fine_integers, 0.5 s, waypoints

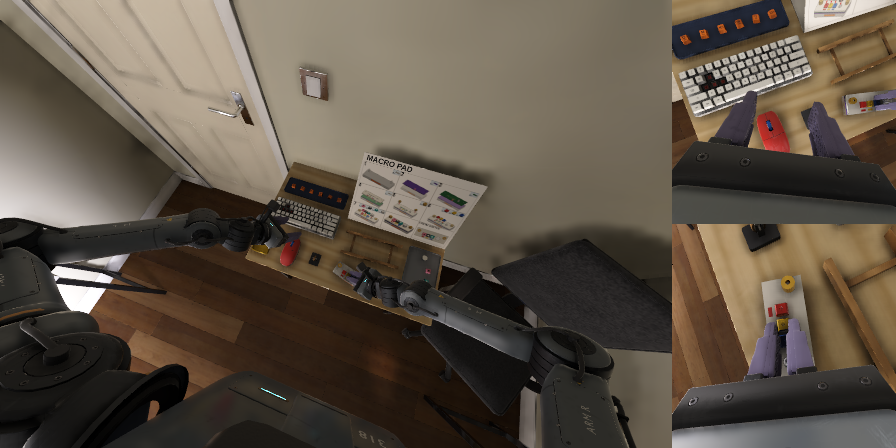R 347 3 46, 14 59 -79, 97 -23 0, 13. L 405 250 200, 51 -29 -81, -50 -87 0, 60. Base. Camera 213 19 902, 34 12 -93, 34 -94 0
34725,330,4647,-20779,-16413,-7020,1312,40499,25040,20006,27501,-7326,8957,6026,0,0,0

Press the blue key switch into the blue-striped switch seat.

34823,374,4650,-20797,-16420,-7009,2812,40515,25027,20073,27500,-7326,8964,6026,-4,-9,-2
